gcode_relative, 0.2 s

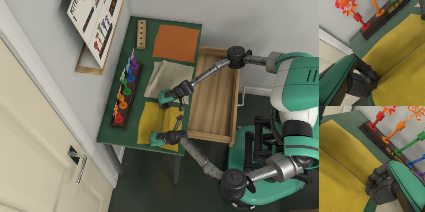R 668 -59 776, 0 -1 -100, 100 10 0, 0, tips 17 38 122, 23 51 123, 5 44 124, -11 43 56, -22 42 51. L 673 143 775, 0 0 -100, -99 12 0, 0, tips 16 -39 122, 25 -49 125, 6 -49 123, -10 -43 56, -22 -42 51. Base. Camera 542 682 2293, 9 -44 -89, -99 -17 -2

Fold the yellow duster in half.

T1 G91 G1 X-0.3 Y-0.3 Z8.4
T2 G91 G1 X0.4 Y0.4 Z8.3
T2 M100 (thumb) -0.3 -1.0 0.6
